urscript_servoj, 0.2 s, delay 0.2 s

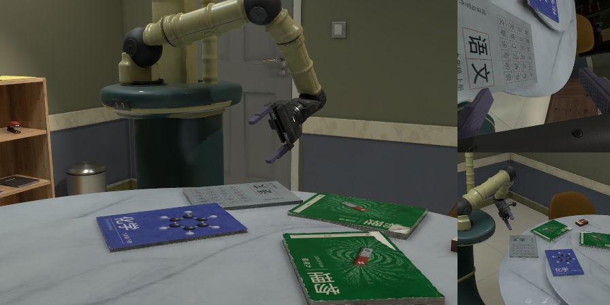R joints -92 70 33 100 -64 99 99, 46 389 97, 87 -25 -42, 37 -22 90, 110. Torso joints 717. Camera 1279 1058 361, -83 -52 -21, -53 85 -1
servoj([-1.6076, 1.2189, 0.5791, 1.7399, -1.1100, 1.7199, 1.7313])
rq_move(0)
set_torso([0.717])

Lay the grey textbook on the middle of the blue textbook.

servoj([-1.7919, 1.4474, 0.6051, 1.4507, -1.1964, 1.9280, 1.5707])
set_torso([0.718])
